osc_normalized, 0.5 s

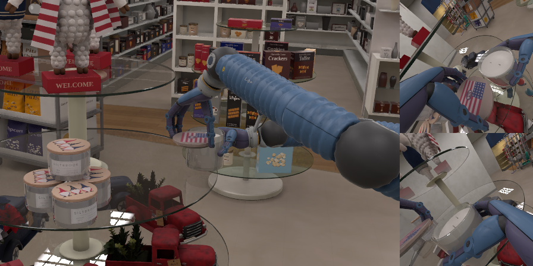R 862 166 75, 26 95 -17, 97 -26 0, 106, tips 15 -20 141, 22 100 142, 5 101 142, -12 103 138. L 837 282 142, -1 1 -100, -97 26 1, 105, tips 15 15 142, 24 -105 142, 6 -106 142, -11 -101 137. Camera 248 1504 588, 41 -86 -30, -90 -44 4

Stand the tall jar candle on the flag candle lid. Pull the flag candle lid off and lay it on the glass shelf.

[-0.002, -0.002, 0.004, 0.000, 0.000, 0.001, -0.56, 0.000, 0.000, 0.000, 0.000, 0.000, 0.000, 0.000, 0.000, 0.000, 0.000, 0.000, 0.000, 0.235, 0.231, -0.413, 0.009, 0.005, 0.002, -0.56, 0.009, 0.006, 0.000, 0.000, 0.000, 0.000, 0.000, 0.000, 0.000, 0.000, 0.000, 0.000]
